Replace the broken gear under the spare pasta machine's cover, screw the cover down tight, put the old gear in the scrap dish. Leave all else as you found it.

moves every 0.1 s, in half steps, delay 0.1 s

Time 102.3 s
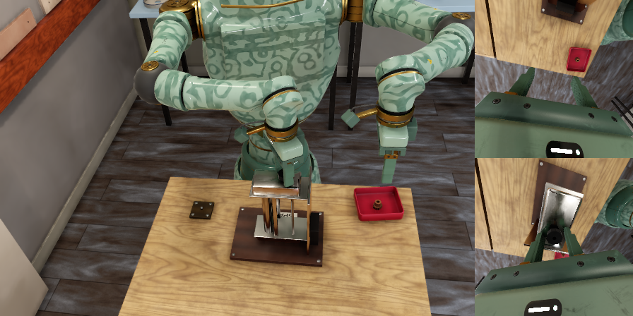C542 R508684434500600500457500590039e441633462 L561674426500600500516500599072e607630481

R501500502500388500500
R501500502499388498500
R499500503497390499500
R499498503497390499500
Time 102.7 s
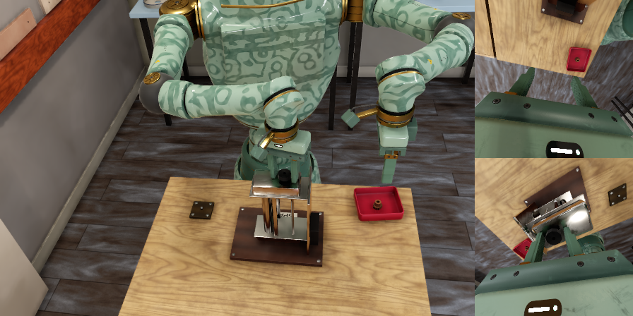C542 R508684434500600501404500529039e442640462 L561674426500600500516500599072e607630481

R501498502499392498500
R501500502499390498500
R498500501499394498500
R498500501500420500500
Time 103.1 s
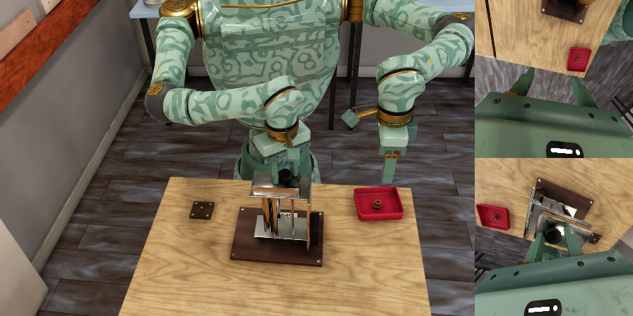C542 R508684434500600500414500449039e444647463 L561674426500600500516500599072e607630481

R501500502498454501480
R501498502498480501500
R498498501500500500500
R498498501500516500500
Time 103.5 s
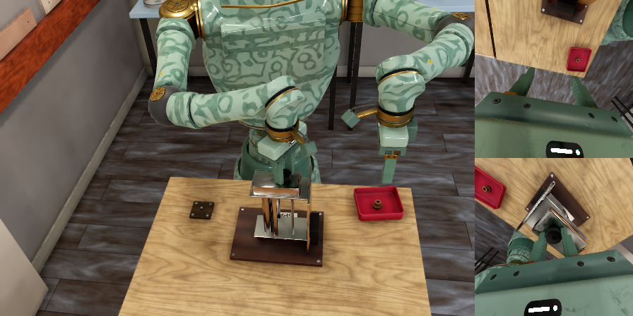C542 R508684434500600500433500426028e445650464 L561674426500600500516500599072e607630481

R498498501500534500500
R500498500500566500500
R500498500501596502500
R500498500501610502500
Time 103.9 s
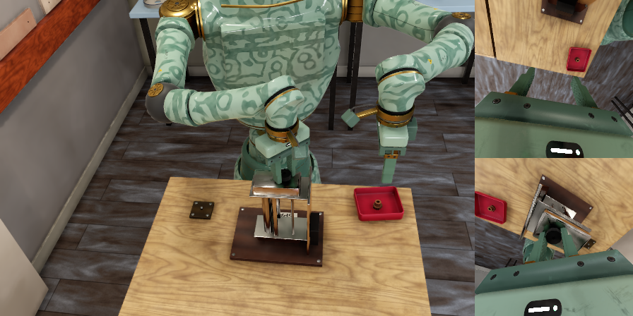C542 R508684434500600500411500454028e444648463 L561674426500600500516500599072e607630481

R499498498501612502500
R499498498501610502500
R497498499503610501500
R497498499503612501500e497470499
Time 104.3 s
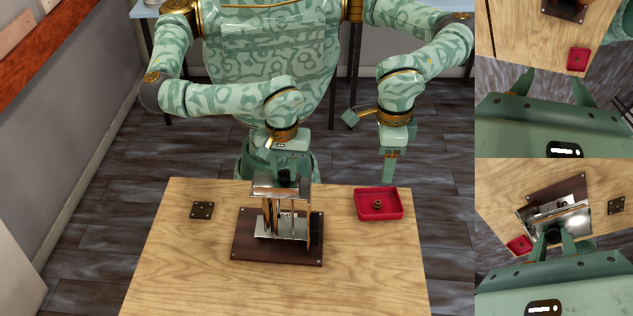C542 R508684434500600499406501534028e442640462 L561674426500600500516500599072e607630481

R497498499504612502500
R497498499504612502500
R497498499504612502500
R497498499504612499500
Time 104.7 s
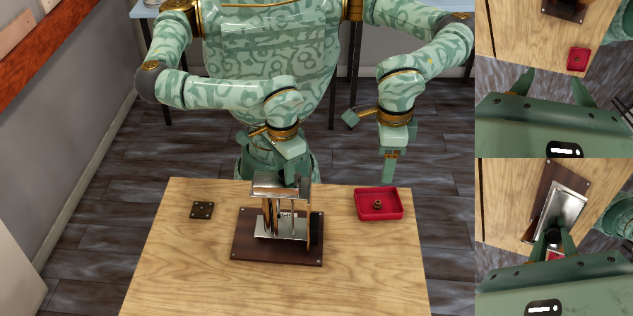C542 R508684434500600499462501593028e441633462 L561674426500600500516500599072e607630481

R497498499504612499500
R497498499504612499500
R497498499504612499500
R497498499506612498500
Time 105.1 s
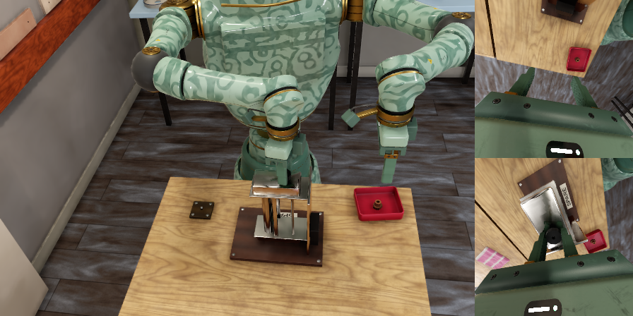C542 R508684434500600498543502590028e442626463 L561674426500600500516500599072e607630481

R497498499506610498500
R497498499503610498500
R497498499503612498500
R499498498503612498500
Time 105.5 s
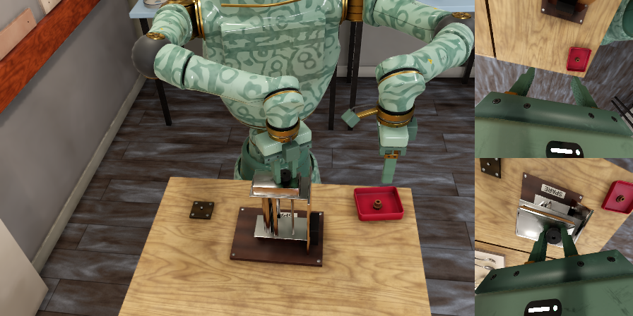C542 R508684434499600499596501529028e444618464 L561674426500600500516500599072e607630481

R499498498502612496500
R499498498501610497500
R499498498501610497500e515458514
R499498498501610497500
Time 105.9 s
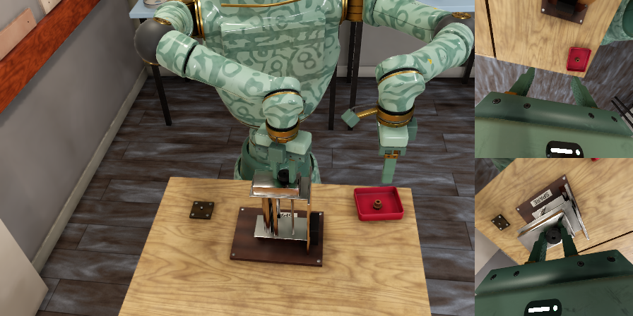C542 R508684434499600500586501448028e447611466 L561674426500600500516500599072e607630481

R499498498501610497500
R499498498499612498500
R498498497499606498500
R499498496499580498500e528468517
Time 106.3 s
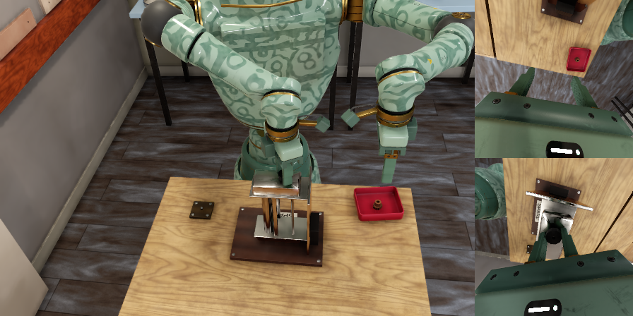C542 R508684435499600500521500402028e451603469 L561674426500600500516500599072e607630481

R499498496500550500500e532466522
R499498496500522500500
hold
hold
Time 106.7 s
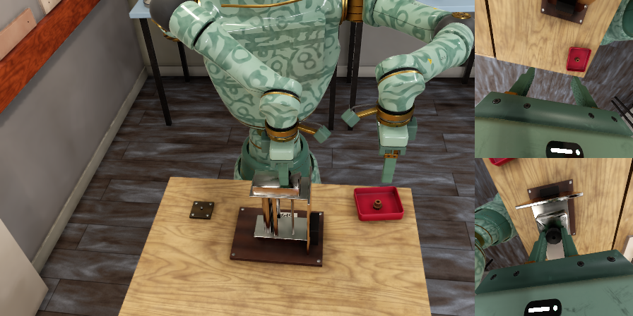C542 R508684435500600500489500401028e457597472 L561674426500600500516500599072e607630481

hold
R500500500
hold
hold
hold
R500500500500500500500
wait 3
R499498498500498500511
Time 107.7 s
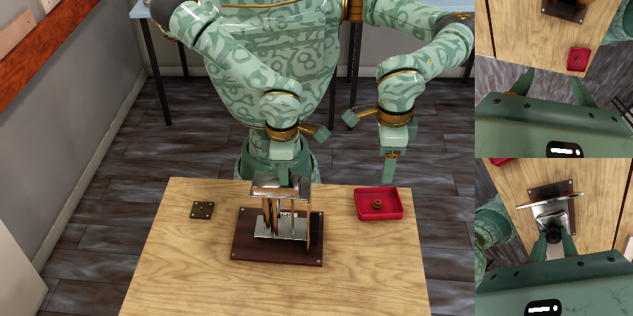C542 R508684435500600500488500401028e457597473 L561674426500600500516500599072e607630481

R499498496500494500500
R501498497499482498500
R500500500499466498500e475522485
R499500503500436500500
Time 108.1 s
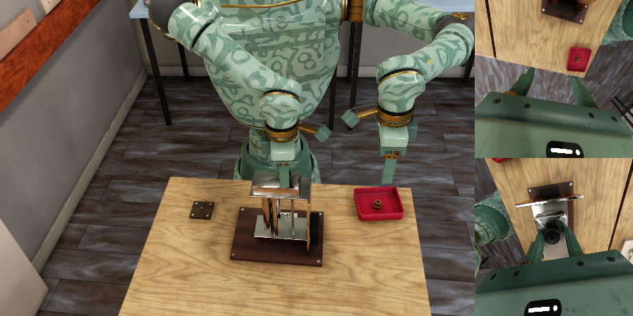C542 R508684434500600500498500400039e456597472 L561674426500600500516500599072e607630481

R499500503500406500500
R501500502500392500500e464548479
R500498500498390501500
R498498501497390499500
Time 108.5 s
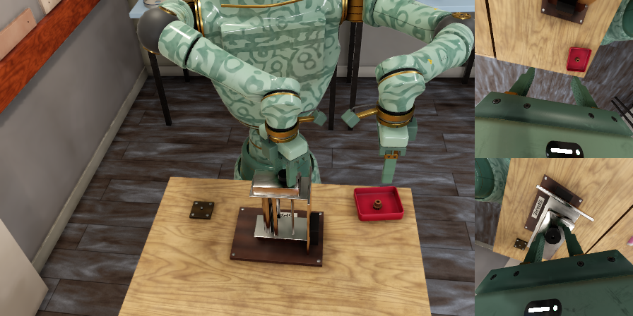C542 R508684434500600500563500422039e449606468 L561674426500600500516500599072e607630481

R499498503499390498500
R499500503500390500500
R500500500498392501500
R501500502498388501500
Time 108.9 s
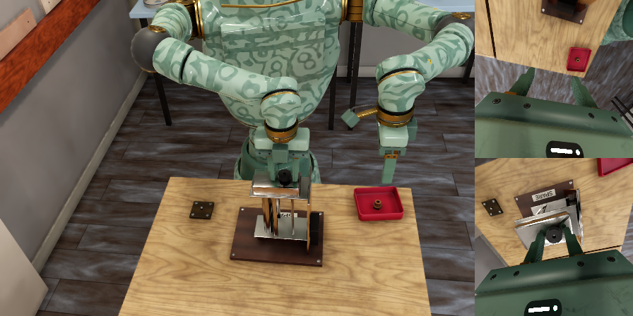C542 R508684434500600500600500493039e444614465 L561674426500600500516500599072e607630481

R499500503500390500500
R499500503500392500500
R501498502499390498500
R501498502499388498500
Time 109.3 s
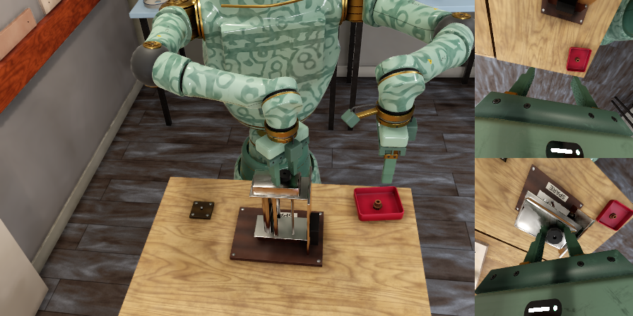C542 R508684434500600500572500569039e442622463 L561674426500600500516500599072e607630481

R499500503498390501500
R498500501498388501500
R501500502499390498500
R501500502499390498500
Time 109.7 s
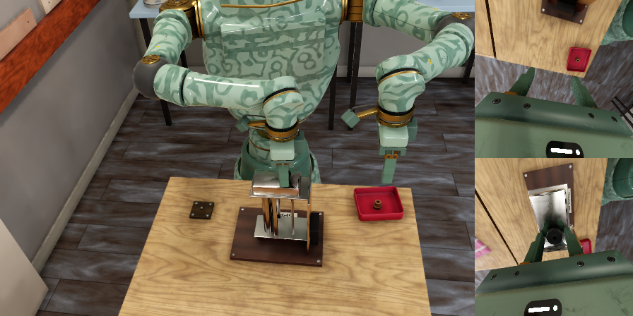C542 R508684434500600500497500600039e442630462 L561674426500600500516500599072e607630481

R498498501497390499500
R499498503497390499500
R499500503500392500500
R501500502500390500500
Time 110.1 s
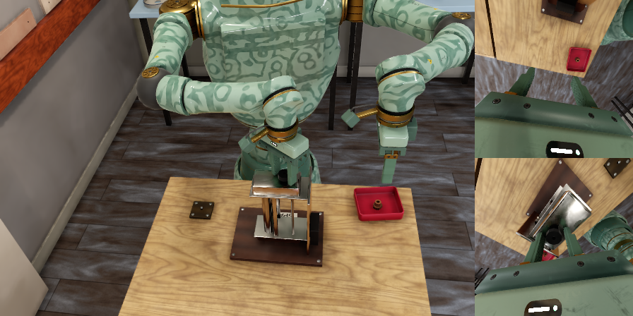C542 R508684434500600500424500565039e442637462 L561674426500600500516500599072e607630481

R500500500497390499500
R499500503497390499500
R499498503499388498500
R501498502499390498500
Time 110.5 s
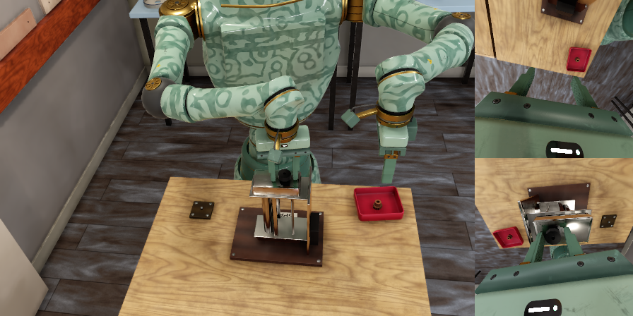C542 R508684434500600500401500488039e443644463 L561674426500600500516500599072e607630481

R501500502500396500500
R499500503500424500500
R499498503500454500480
R498498501499480498500
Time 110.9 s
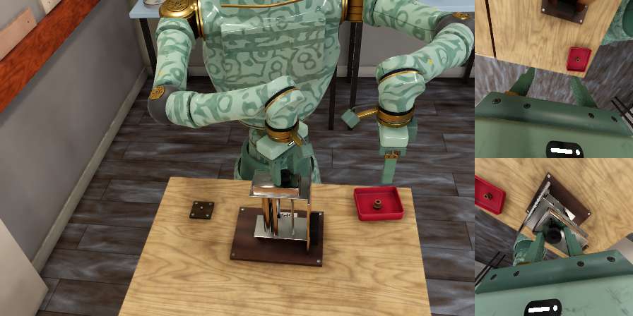C542 R508684434500600500429500430039e445649463 L561674426500600500516500599072e607630481

R500498500500498500500
R500500500500516500500
R500500500500534500500
R500500500500566500500
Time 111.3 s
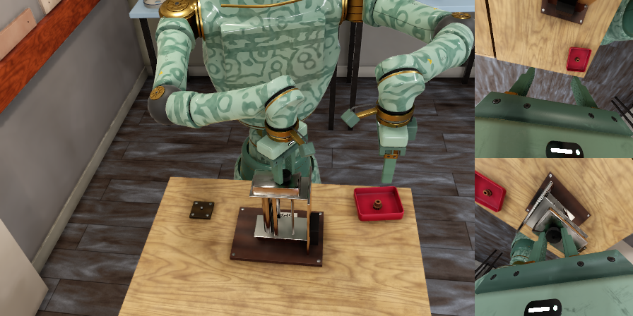C542 R508684434500600500427500432028e445650464 L561674426500600500516500599072e607630481

R500500500500594500500
R499500498501610502500
R499500498501610502500e493470497
R499500498501610502500
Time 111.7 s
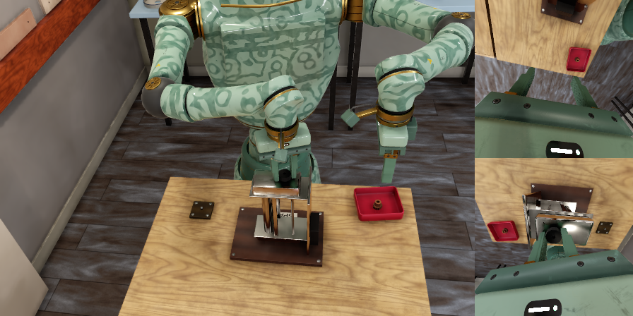C542 R508684434501600500400501495028e443644463 L561674426500600500516500599072e607630481

R499500498501610502500
R499500498504612502500
R499500498504610502500
R496500498504610502500
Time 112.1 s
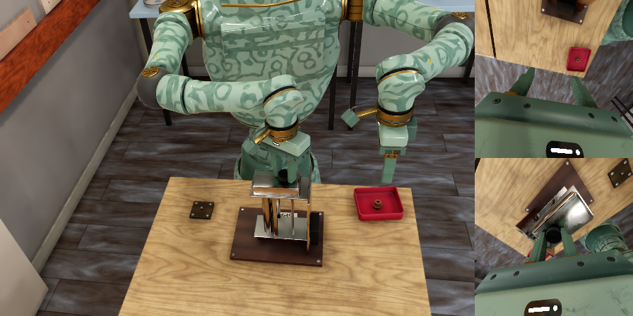C542 R508684434501600499429501570028e442637462 L561674426500600500516500599072e607630481

R496500498504610502500
R496500498504612502500
R497500499506612501500
R497500499506614501500
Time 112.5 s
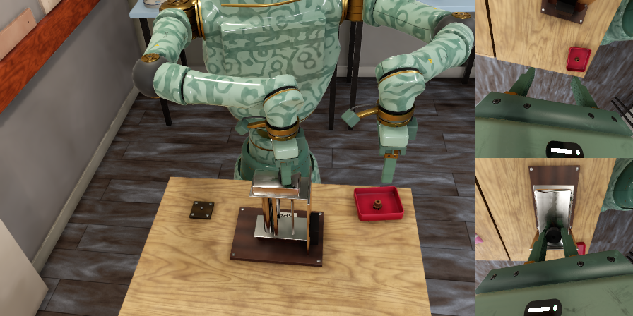C542 R508684434500600498502502600028e441629463 L561674426500600500516500599072e607630481

R500500500500468500500
hold
hold
hold
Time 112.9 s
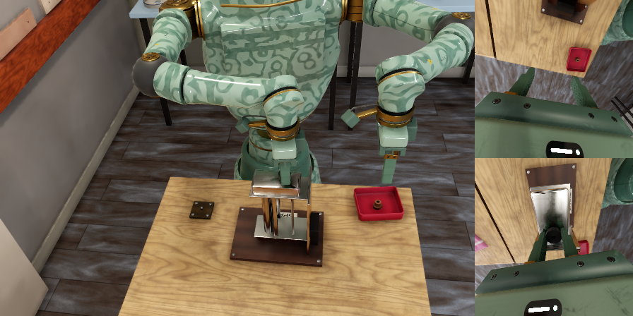C542 R508684434500600499500501600028e442629463 L561674426500600500516500599072e607630481

hold
R499500498500512500500
R499500498500526500500
R499500498500536500500
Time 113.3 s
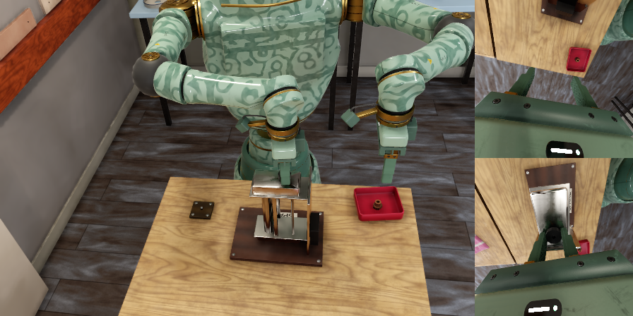C542 R508684434500600499505501600028e442628463 L561674426500600500516500599072e607630481

R499500498500540500500
R499500498500540500500
R499500498500540500500
R497500499500540500500
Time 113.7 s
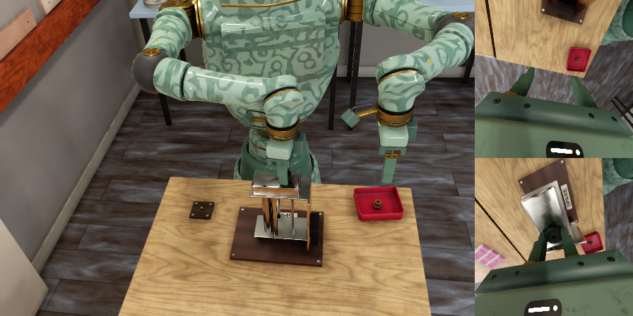C542 R508684434500600499531501595028e442626463 L561674426500600500516500599072e607630481

R498500501500540500500
R498500501500542500500
R500500500500540500500
R500500500500528500500
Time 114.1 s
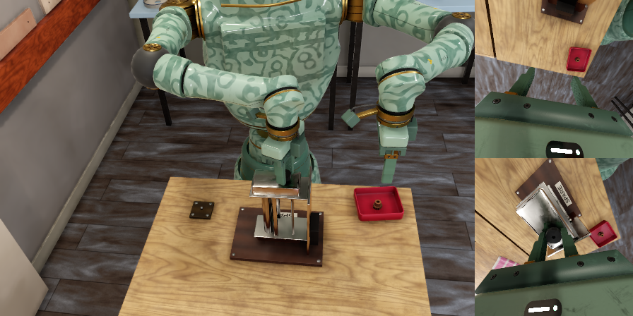C542 R508684434499600498554502584028e442624463 L561674426500600500516500599072e607630481

hold
hold
R498500501500504500515
R498496501500500500500
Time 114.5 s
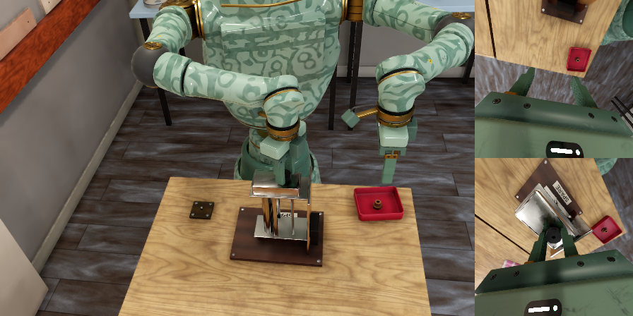C542 R508684434499600499560502580031e442623463 L561674426500600500516500599072e607630481

R500480500
R499460503
R492438510
R481426518500500500511
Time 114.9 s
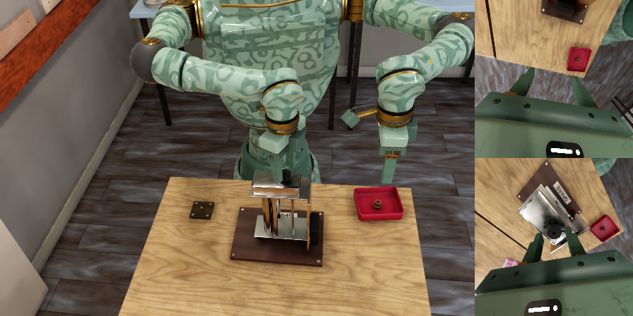C542 R508678434499600498559502580043e442620464 L561674426500600500516500599072e607630481

R462432533
R446446549502500499506
R444458550
R453466541503500501500
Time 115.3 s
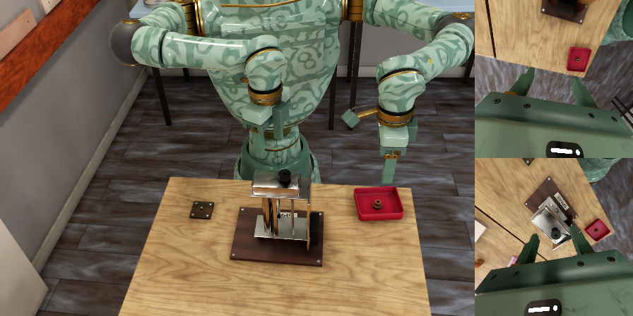C542 R499665442500600498559501581060e433611467 L561674426500600500516500599072e607630481

R468476531
R479484522
R488492511
R496496505500500500503
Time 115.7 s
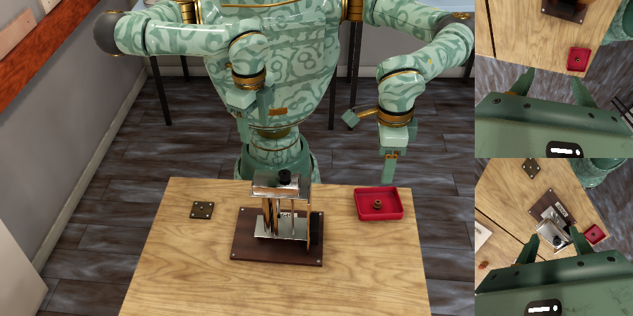C542 R493660448500600499559501581060e425607471 L561674426500600500516500599072e607630481

R501500502
hold
hold
hold
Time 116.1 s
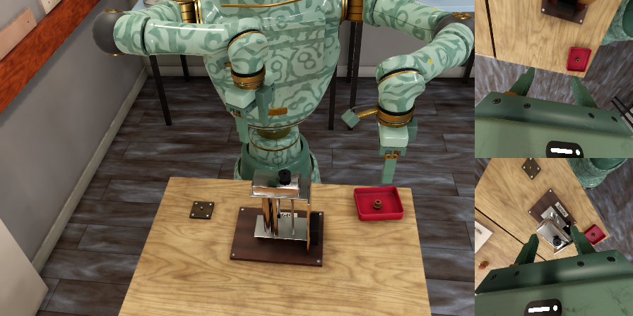C542 R493660448500600499559501581063e424606471 L561674426500600500516500599072e607630481

hold
hold
hold
hold
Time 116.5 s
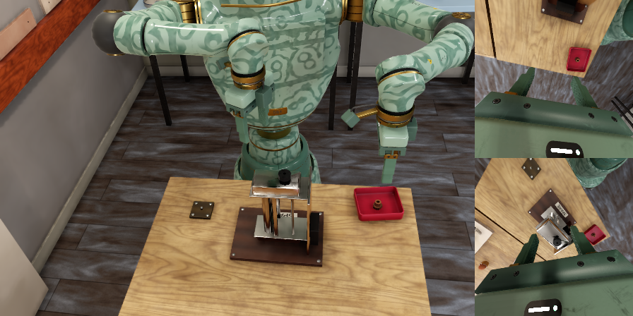C542 R493660448500600499559501581063e424606471 L561674426500600500516500599072e607630481

hold
hold
hold
hold
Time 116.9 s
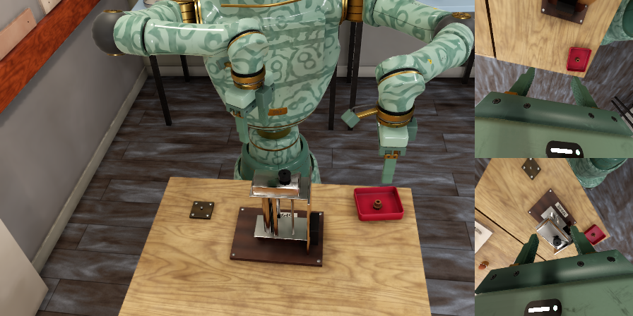C542 R493660448500600499559501581063e424606471 L561674426500600500516500599072e607630481

done
